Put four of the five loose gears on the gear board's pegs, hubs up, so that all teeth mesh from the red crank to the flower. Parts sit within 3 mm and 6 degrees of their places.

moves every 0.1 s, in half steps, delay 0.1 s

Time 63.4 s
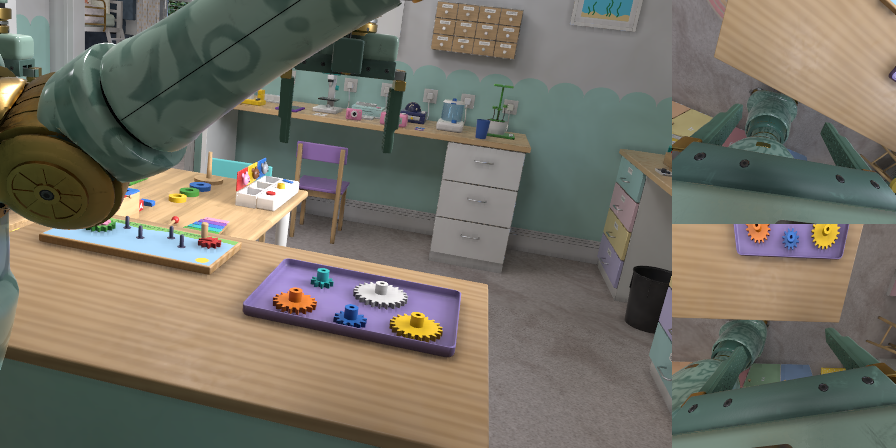C516 R503531438500600501600500505110e510481366 L392545455500600499600500505110e321491442

hold
B501501500
B505505500
B510510500
R497498502 L497500502 B514514500
B518518500
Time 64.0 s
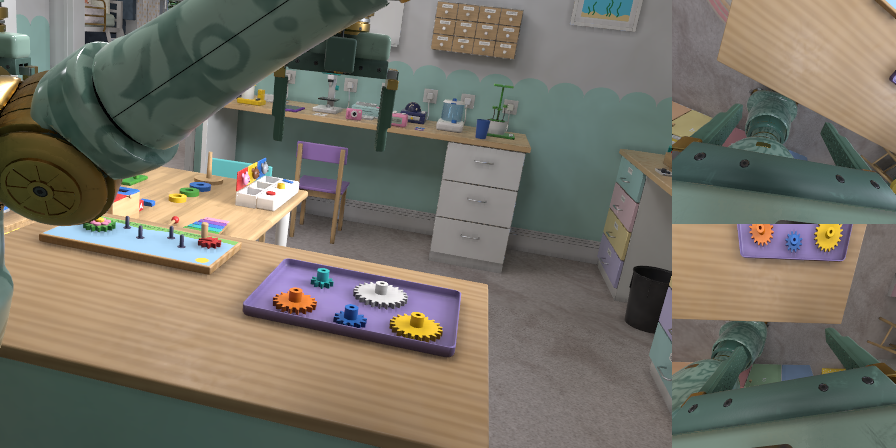C516 R500531441500600501600500505110e508481368 L389545458500600499600500505110e318491444

B521521500
B523523500
B525525500
B525526500
B525525500
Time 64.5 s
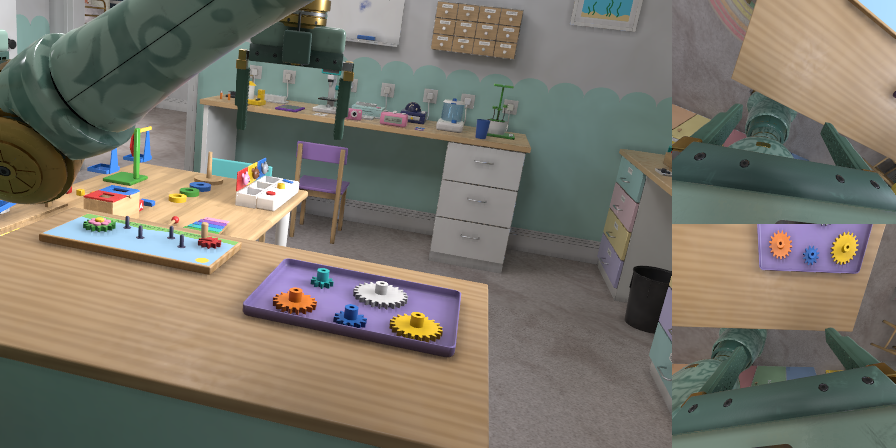C516 R487531453500600501600500505110e496481379 L376545470500600499600500505110e306491456

B523523500
B520520500
R501500497 B518518500
B514514500
B509509501
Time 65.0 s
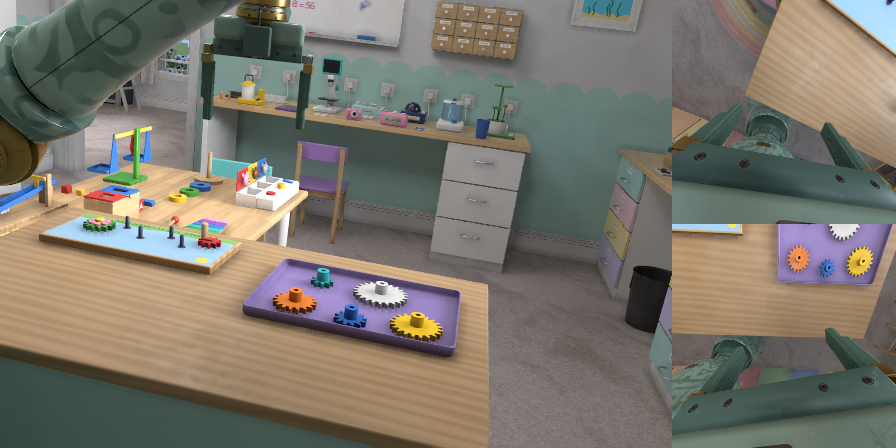C516 R475531464500600501600499505110e483480391 L363545481500600499600500505110e293491467

hold
hold
hold
hold
hold
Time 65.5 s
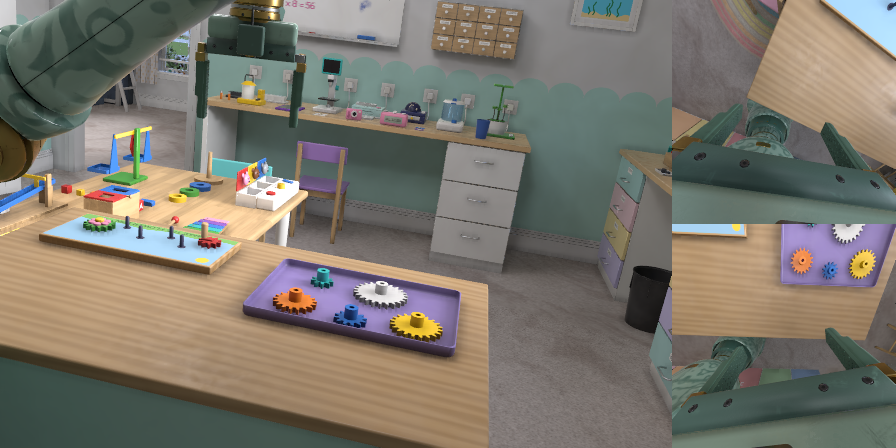C516 R473531466500600501600500506110e480480393 L362545482500600499600500505110e291491469

hold
hold
R504516507503500501460 L485500497
R510536517504500500460 L467500498
R517558527509500500460 L451498498
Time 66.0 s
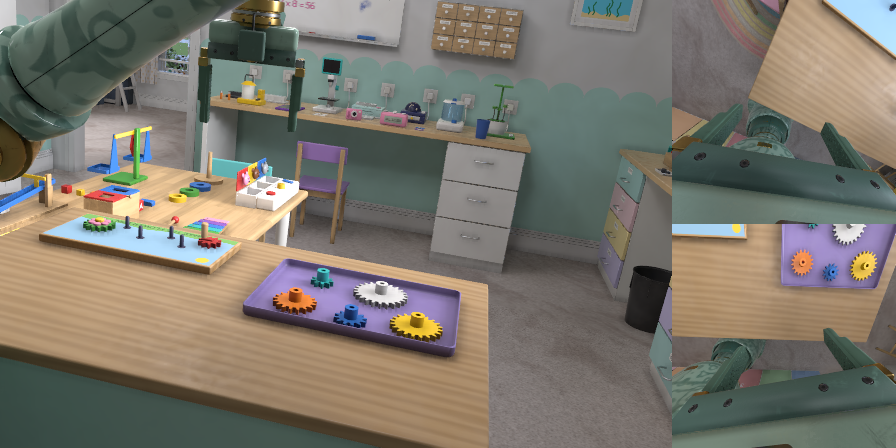C516 R474534467500600502600500506090e481482394 L359545482500600499600500505110e289491469

R524576535512502500462 L441498497
R527584540513502499500 L449500495
R528588542513500499500e538572518 L464500497
R528590542514500501500 L481498499
R529592543514502501500 L495498498
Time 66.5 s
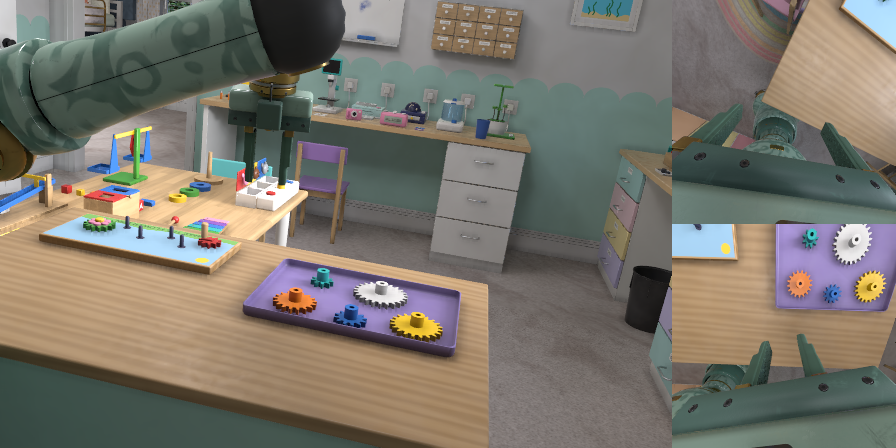C516 R481556477499599513600500505036e491497398 L347545482500600500600500505110e277491466

R528590542515502498500
R528588542515500498500
R531588542515500498500
R530588541513502499500
R529584539513502499500
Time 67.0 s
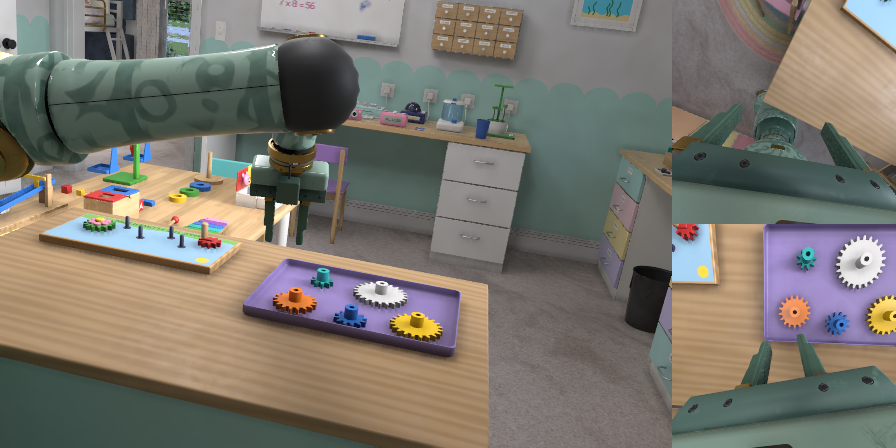C516 R489581490499597525600500503036e496512404 L347545481500600499600500505110e276491466

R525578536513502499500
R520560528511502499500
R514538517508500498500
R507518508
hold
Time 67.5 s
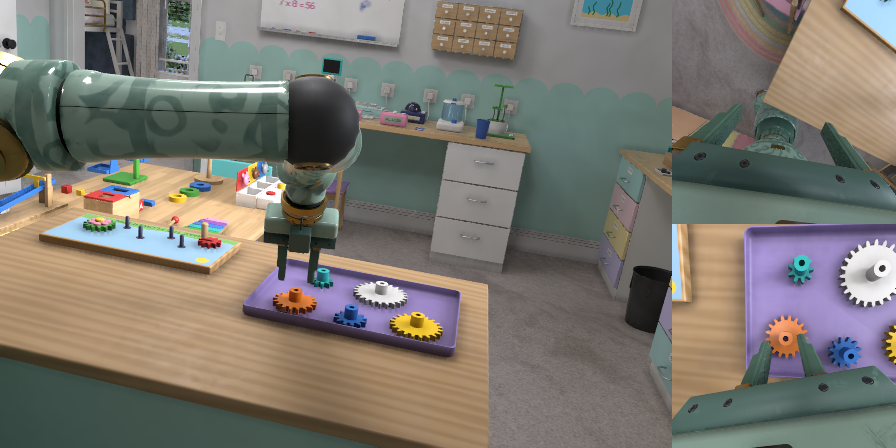C516 R494598498499594534600500503036e497521411 L347545481500600499600500505110e276491466

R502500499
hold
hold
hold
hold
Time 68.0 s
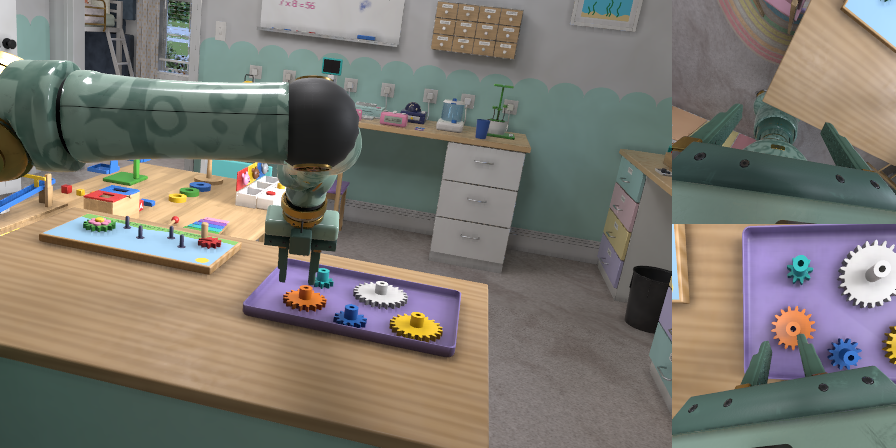C516 R495598498499594534600500503036e497522411 L347545481500600499600500505110e276491466

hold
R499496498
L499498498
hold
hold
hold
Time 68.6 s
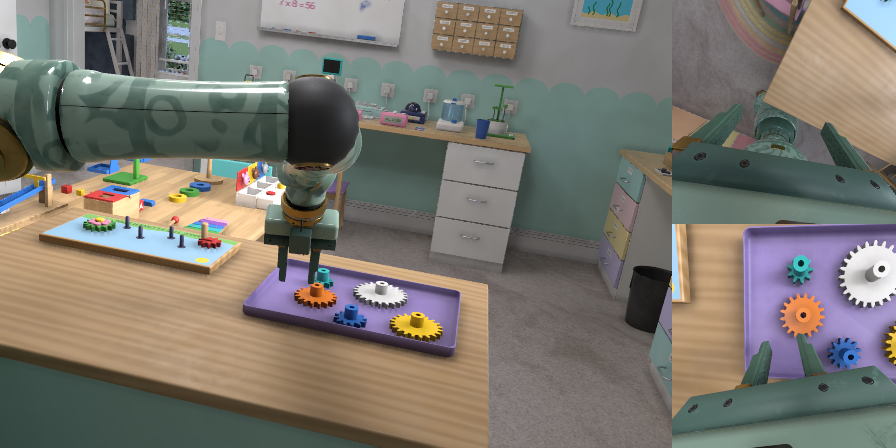C516 R494597498499594534600500503036e497521411 L347545481500600499600500505110e276491466

R510500510
R523502524
R533504534
R537506537
R528516525
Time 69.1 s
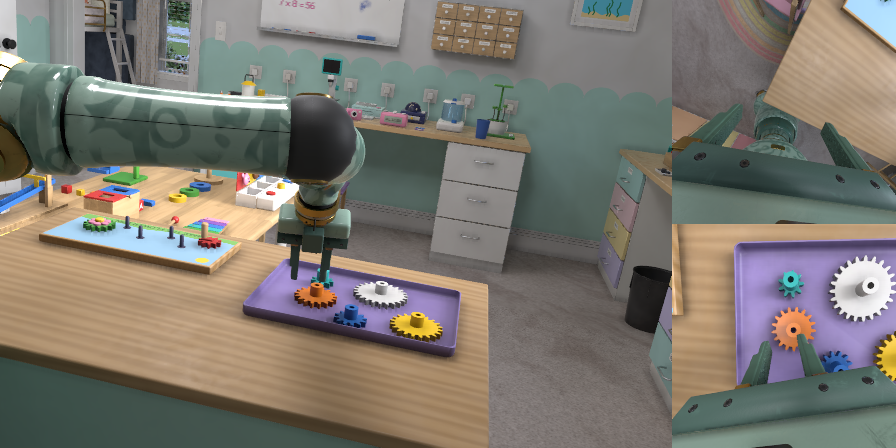C516 R500598503499594534600500503036e497526414 L347545481500600499600500505110e276491466

R514524513
R504528503
R500526500
R500516500
hold
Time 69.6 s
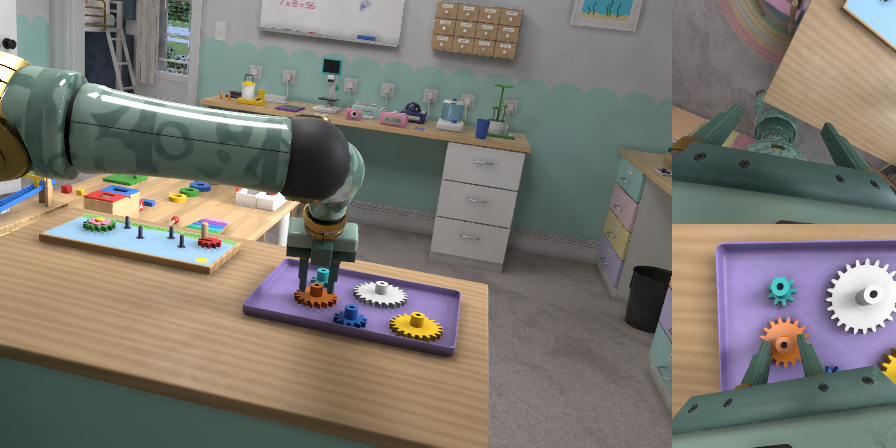C516 R503605506499594534600500502036e497532418 L347545481500600499600500505110e276491466

hold
hold
R499498498500500500464
hold
hold
hold
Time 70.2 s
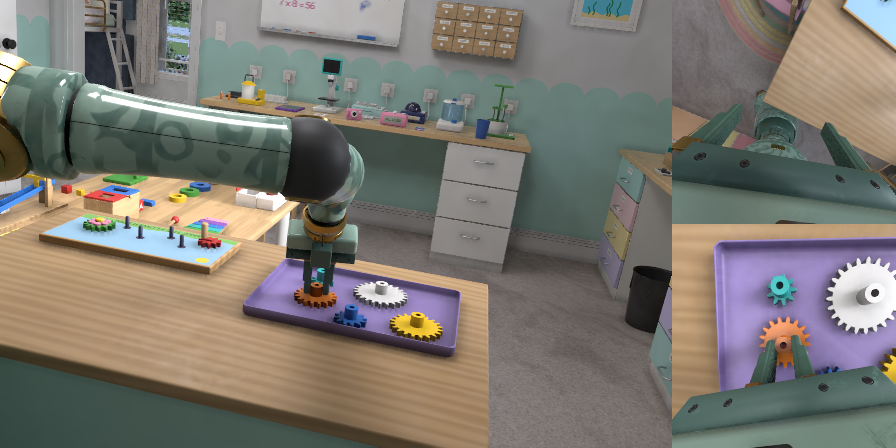C516 R503605506499594534600500502021e497532418 L347545481500600499600500505110e276491466

R500488500
R500468500
R497444502
R491420505
R468426516501504502500
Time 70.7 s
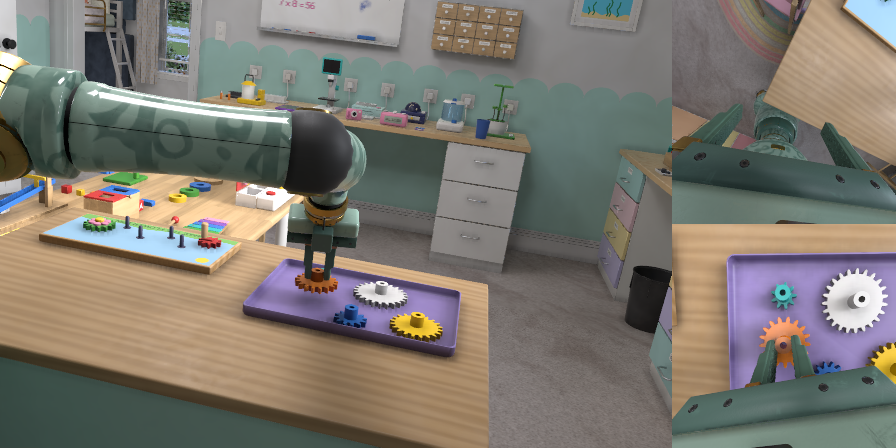C516 R503596506500594534600500502021e497530417 L347545481500600499600500505110e276491466

R435456532501508502500
R414482546500508500500
R405492551500508500500
R404496550500508500500e478546563
R406498549500510500500e472540569
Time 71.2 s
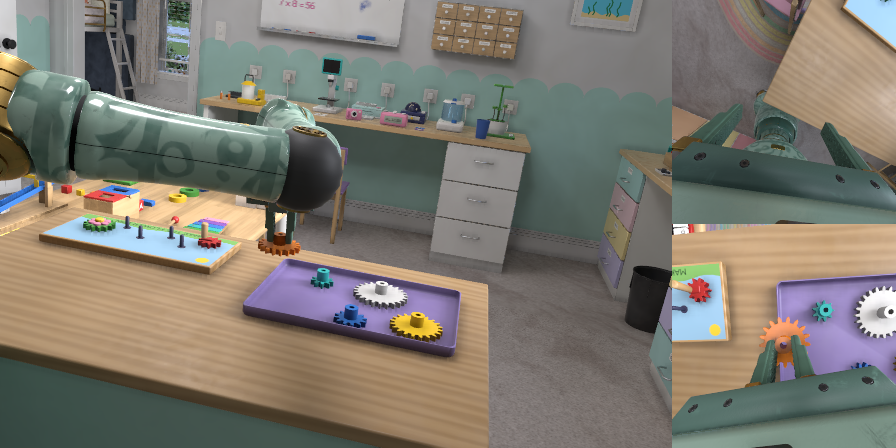C516 R483587517501594534600500495021e495536425 L347545481500600499600500505110e276491466

R404498550502510499500
R404500550502508499500
R407498548502508499500
R413498545500508500500
R425498538500506500500
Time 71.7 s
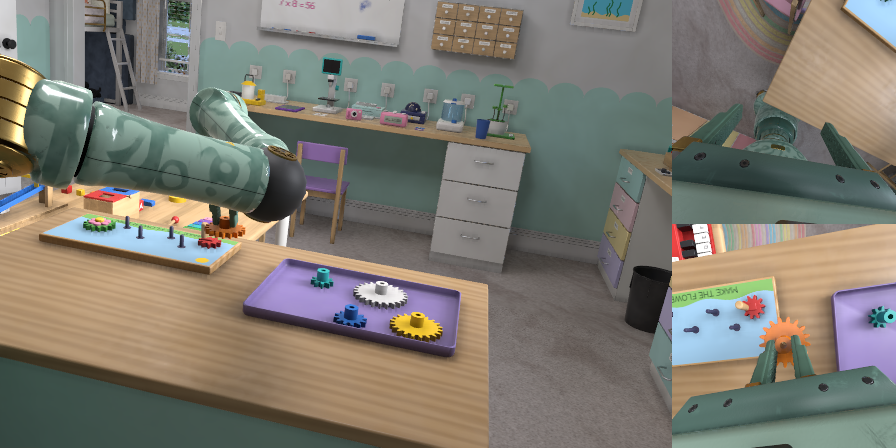C516 R457587531505594534599500486021e485547445 L347545481500600499600500505110e276491466

R444498527502504499500
R465498515503504501500
hold
hold
hold
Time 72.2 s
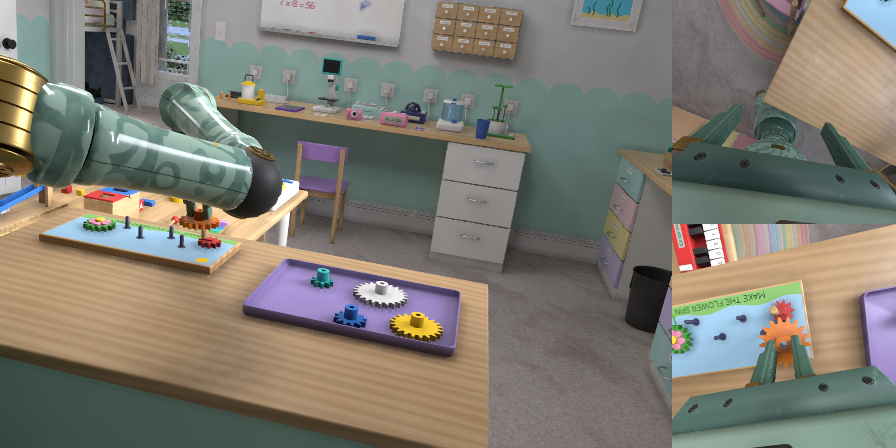C516 R446587536506594534599500483021e477549455 L347545481500600499600500505110e276491466

hold
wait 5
R490500506
R476502514
R464504518
R459504521500502500500
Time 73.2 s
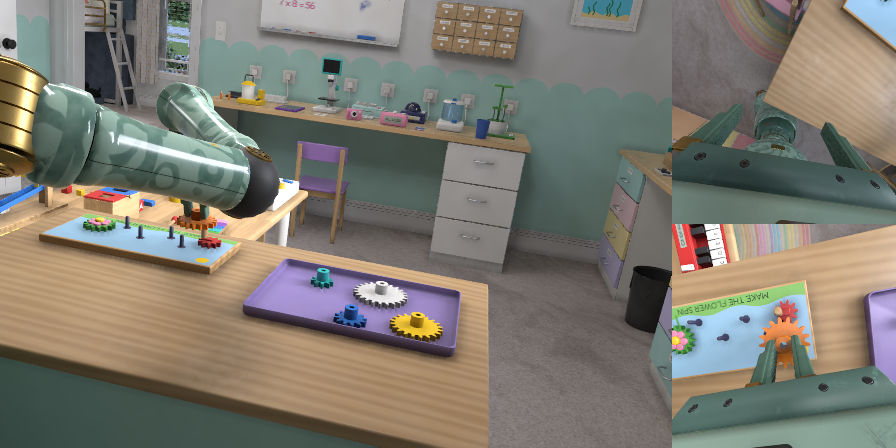C516 R444588538506594534599500483021e475550457 L347545481500600499600500505110e276491466

R464502518
R475504512
R488514507
R497526502
R504526503
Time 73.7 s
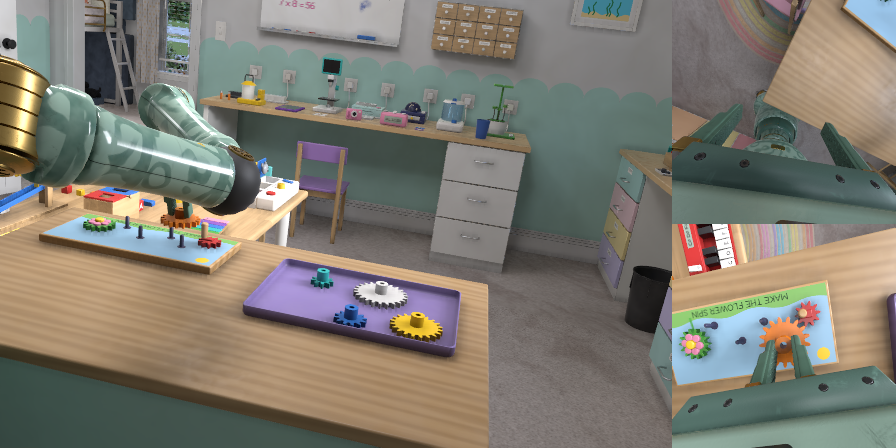C516 R436590542506594534598500482021e469552462 L347545481500600499600500505110e276491466

R506518503500500500500
R505516502
R502520499
R499524498
R500522500
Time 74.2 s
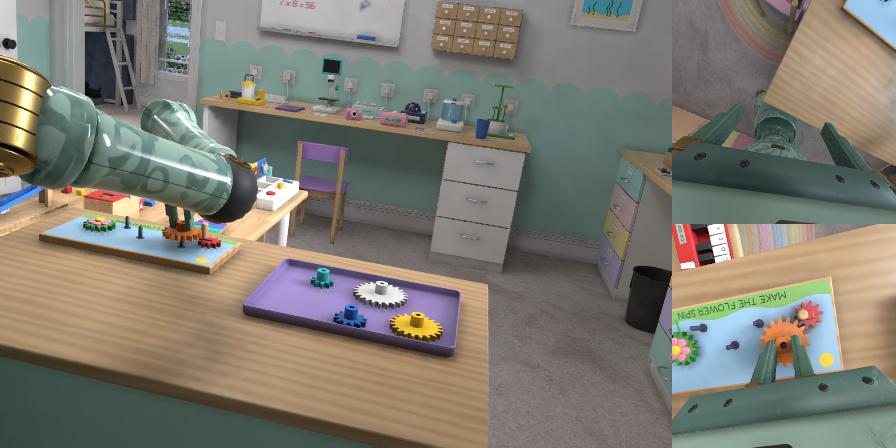C516 R437597543506594534598500482021e468555462 L347545481500600499600500505110e276491466

R500518500
R499514498
R501508497
hold
hold
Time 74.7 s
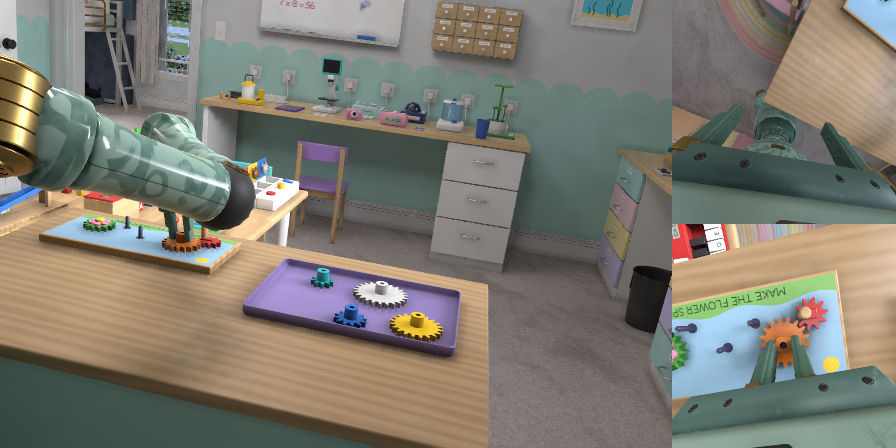C516 R437602543506594534598500482021e468557461 L347545481500600499600500505110e276491466

hold
hold
R500500500500500500515
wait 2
R499498498
R499486498
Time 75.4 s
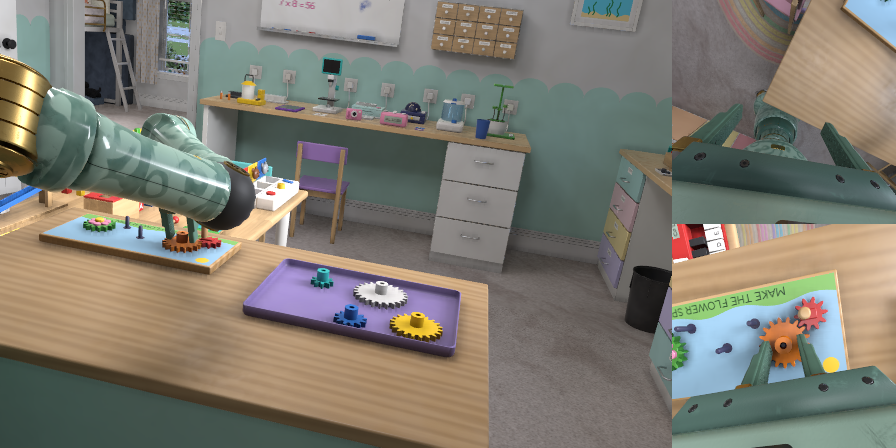C516 R437602543506594534598500482036e468557461 L347545481500600499600500505110e276491466

R500466500
R514452497
R539446487500502500500
R567456481500506500500
R589480475498506501500
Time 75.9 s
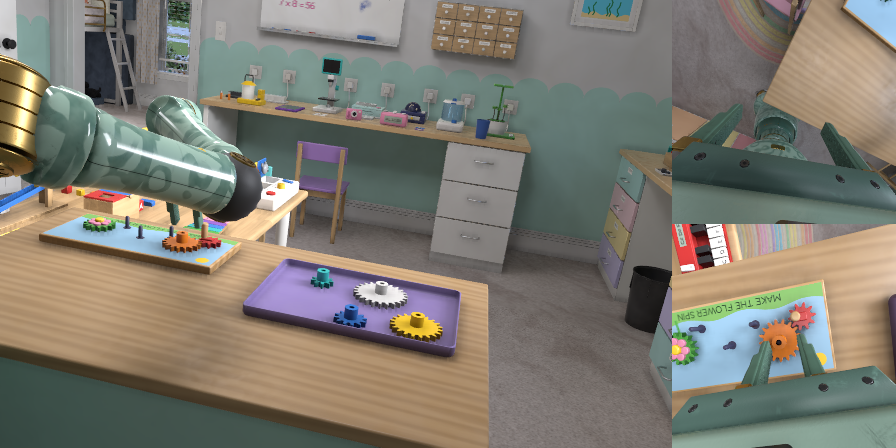C516 R441593542506594534598500481036e471552460 L347545481500600499600500505110e276491466

R602498470498508501500
R606502468500508500500
R607502470500508500500
R605502471500508500500
R604504469499508498500
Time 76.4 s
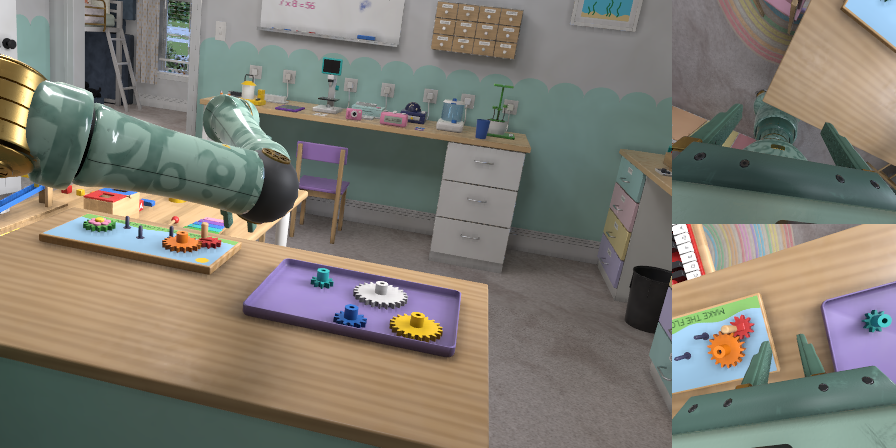C516 R468591534508594533597501474036e484548447 L347545481500600499600500505110e276491466

R604510469499508498500
R601518471500508500500
R594524472500508500500
R580522475502506499500
R558518481502504499500
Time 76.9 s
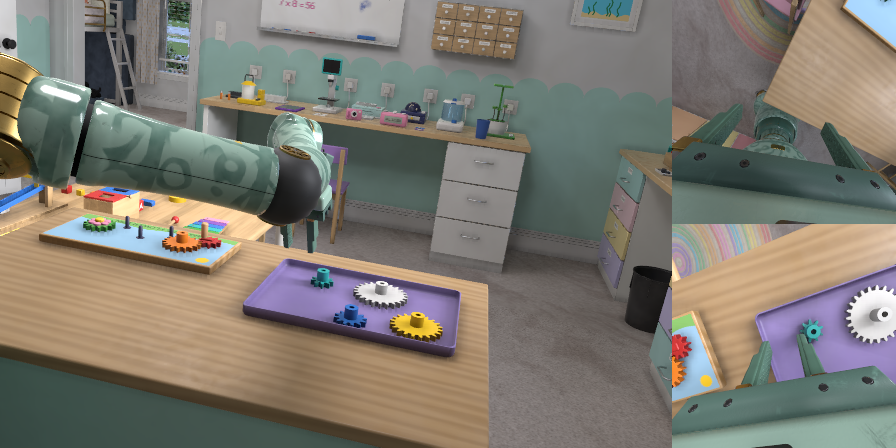C516 R497595526511594532595500467036e490544436 L347545481500600499600500505110e276491466

R535510489
R514502497
hold
hold
hold
